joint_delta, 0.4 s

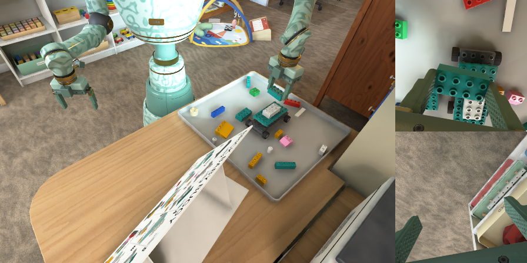R joints 7 -2 11 95 136 122 127, 372 -294 819, 0 0 -100, 0 100 0, 110. L joints 16 68 -35 97 90 -87 -11, 358 456 895, 0 -1 -100, 82 57 0, 62. Torso joints 443. Base. Camera 1057 169 1440, -67 0 -74, -2 100 1

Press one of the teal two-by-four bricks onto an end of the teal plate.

L543460497428498476535489 B500500500
